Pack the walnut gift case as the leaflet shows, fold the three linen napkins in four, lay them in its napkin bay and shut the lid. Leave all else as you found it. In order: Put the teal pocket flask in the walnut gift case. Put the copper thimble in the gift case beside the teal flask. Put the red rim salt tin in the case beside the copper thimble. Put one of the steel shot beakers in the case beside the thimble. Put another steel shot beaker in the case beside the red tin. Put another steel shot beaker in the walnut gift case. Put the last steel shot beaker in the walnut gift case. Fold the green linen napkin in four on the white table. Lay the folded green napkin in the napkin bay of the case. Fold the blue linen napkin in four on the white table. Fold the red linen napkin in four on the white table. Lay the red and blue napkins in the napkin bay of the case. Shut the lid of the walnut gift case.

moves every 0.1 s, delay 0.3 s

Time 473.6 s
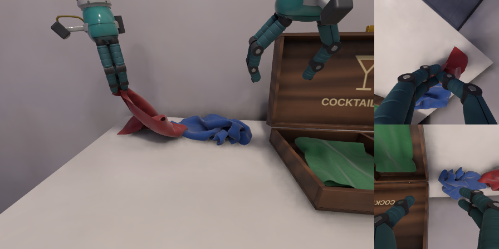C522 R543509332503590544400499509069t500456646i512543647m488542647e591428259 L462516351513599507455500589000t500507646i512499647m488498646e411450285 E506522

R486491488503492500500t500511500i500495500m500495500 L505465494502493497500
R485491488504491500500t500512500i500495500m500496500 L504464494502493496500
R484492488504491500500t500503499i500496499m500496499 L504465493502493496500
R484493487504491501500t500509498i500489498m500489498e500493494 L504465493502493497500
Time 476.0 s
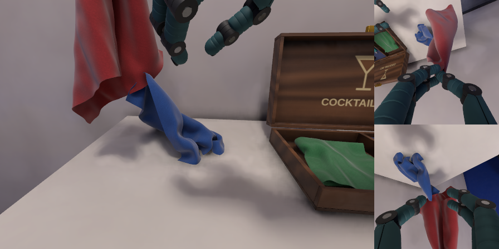C522 R503499300457571556421500438036t500473645i512526647m488526647e593424254 L469450328525588540415500553000t500507645i512499647m488499646e398422262 E506522

hold
hold
hold
hold
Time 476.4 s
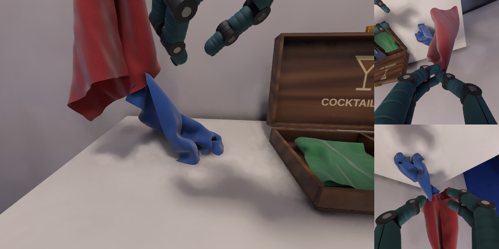C522 R503499300457571556421500439036t500473645i512526647m488526647e593424254 L469450328525588540415500553000t500507645i512499647m488499646e398422262 E506522

hold
hold
hold
hold
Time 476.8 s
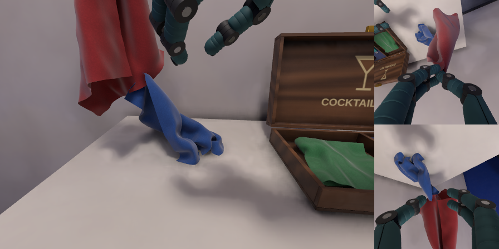C522 R503499300457571556421500439036t500473645i512526647m488526647e593424254 L469450328525588540415500553000t500507645i512499647m488499646e398422262 E506522

hold
hold
hold
hold
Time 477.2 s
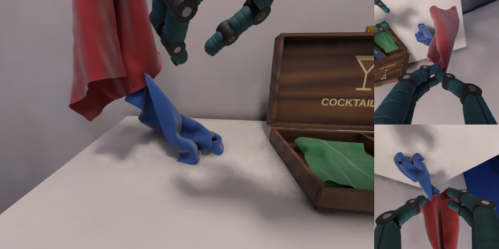C522 R503499300457571556421500439036t500473645i512526647m488526647e593424254 L469450328525588540415500553000t500507645i512499647m488499646e398422262 E506522

hold
hold
hold
hold
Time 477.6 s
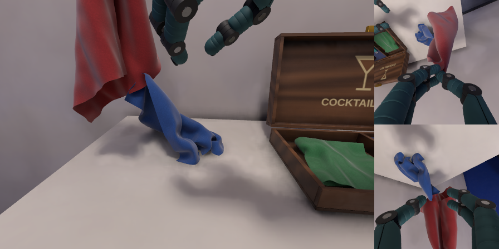C522 R503499300457571556421500439036t500473645i512526647m488526647e593424254 L469450328525588540415500553000t500507645i512499647m488499646e398422262 E506522

hold
hold
hold
hold
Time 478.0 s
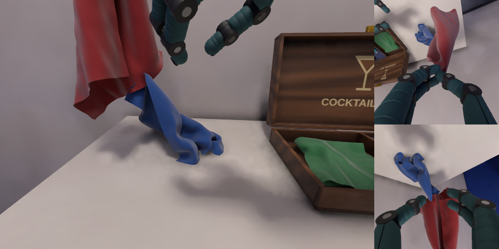C522 R503499300457571556421500439036t500473645i512526647m488526647e593424254 L469450328525588540415500553000t500507645i512499647m488499646e398422262 E506522

hold
hold
hold
hold
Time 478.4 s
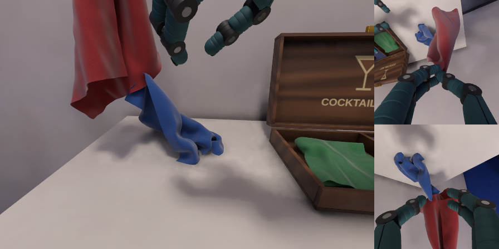C522 R503499300457571556421500439036t500473645i512526647m488526647e593424254 L469450328525588540415500553000t500507645i512499647m488499646e398422262 E506522

hold
hold
hold
hold
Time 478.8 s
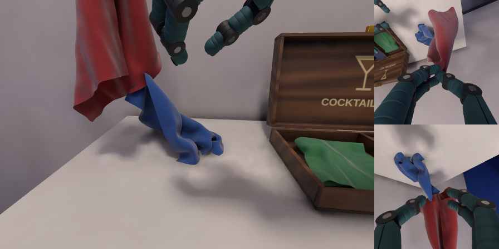C522 R503499300457571556421500439036t500473645i512526647m488526647e593424254 L469450328525588540415500553000t500507645i512499647m488499646e398422262 E506522

hold
hold
hold
hold
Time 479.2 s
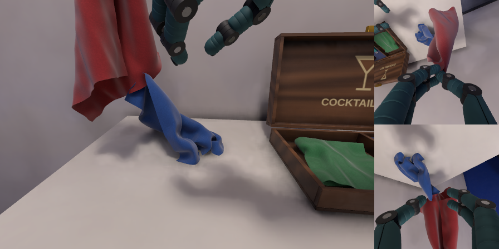C522 R503499300457571556421500439036t500473645i512526647m488526647e593424254 L469450328525588540415500553000t500507645i512499647m488499646e398422262 E506522

hold
hold
R499501503t500495500i500504500m500504500
R498503506t500488500i500512500m500512500
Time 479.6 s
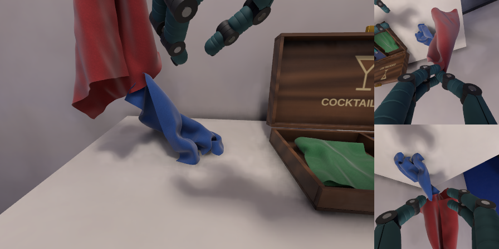C522 R503499300457571556421500439036t500473645i512526647m488526647e593424254 L469450328525588540415500553000t500507645i512499647m488499646e398422262 E506522

R496506512
R494508517i500508500
R492511523t500497500
R491513527
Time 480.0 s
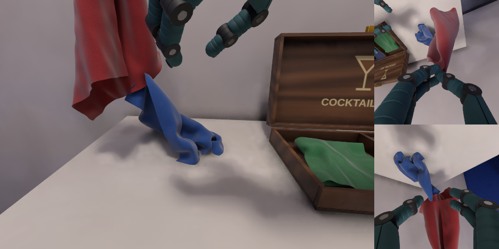C522 R502500303457571556421500439054t500464645i512534647m488535647e592425256 L469450328525588540415500553000t500507645i512499647m488499646e398422262 E506522

R491514530
R491513530e484510514
R491513530e484509513
R490513529e484511513
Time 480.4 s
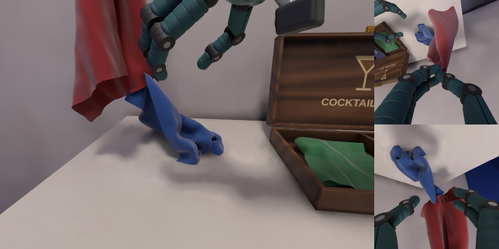C522 R499506314457571555421500439059t500461645i512537647m488538646e587430262 L469450328525588540415500553000t500507645i512499647m488499646e398422262 E506522

R490515527e484513513
R490514525e484512512
R491514521
R491514517
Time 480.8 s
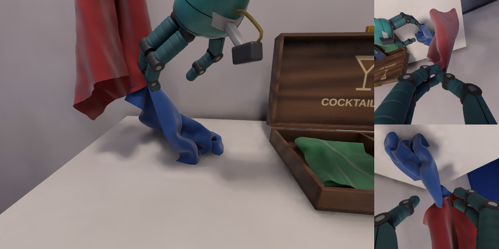C522 R495512327457571555421500438060t500461645i512538647m488538646e579434268 L469450328525588540415500553000t500507645i512499647m488499646e398422262 E506522

R492513514
R492513511
R492512510
R492512510
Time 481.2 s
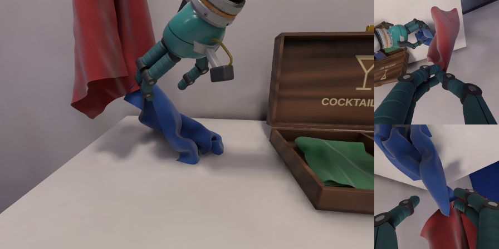C522 R491518334457571555421500439060t500461645i512538647m488538646e573439272 L469450328525588540415500553000t500507645i512499647m488499646e398421262 E506522

R493512510
R493511509
R494509506
R496506505
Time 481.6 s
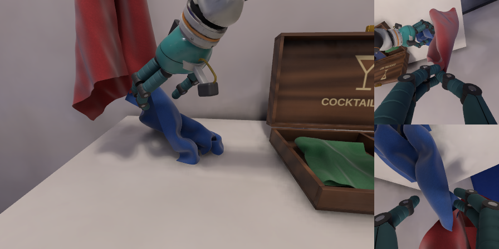C522 R488523339457571556421500439060t500461645i512538647m488538646e569444275 L469450328525588540415500553000t500507645i512499647m488499646e398422262 E506522

R498503503
hold
hold
hold
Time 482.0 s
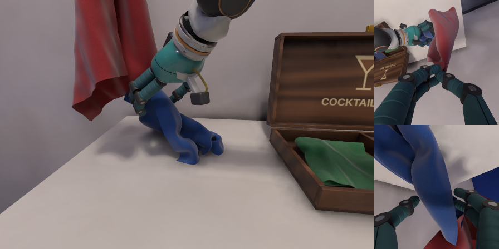C522 R486526341457571556421500439060t500461645i512538647m488538646e566447276 L469450328525588540415500553000t500507645i512499647m488499646e398422262 E506522

hold
hold
hold
hold
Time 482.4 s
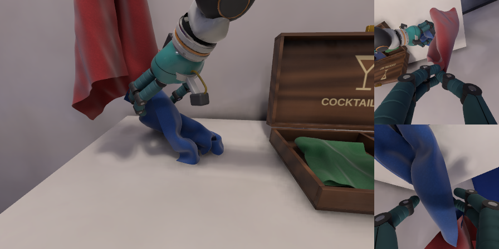C522 R486526341457571556421500439060t500461645i512538647m488538646e566447276 L469450328525588540415500553000t500507645i512499647m488499646e398422262 E506522

hold
Rt500502500i500498500m500498500
Rt500505500i500495500m500495500
hold
Rt500505500i500495500m500495500
Rt500505500i500495500m500495500
Rt500505500i500495500m500495500
Rt500505500i500495500m500495500
